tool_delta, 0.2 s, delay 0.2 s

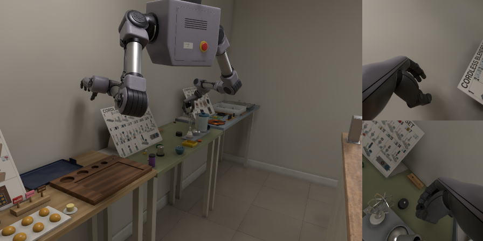R 76 438 1888, 0 100 0, -96 0 29, 14, tips 14 30 125, 21 59 126, 5 59 125, -12 43 55, -28 40 51. L -446 248 1374, -40 74 54, 28 66 -70, 40, tips 15 -19 124, 23 -74 125, 5 -75 125, -13 -75 122, -34 -75 109. Base. Camera 1393, 1 26 97, 100 -6 0

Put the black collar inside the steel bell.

R483451461499500496486t504520493i499485494m500495498r500499501l500500500 L500500500500500500499t500500500i500500500m500501500r500500500l500500500 B500500500
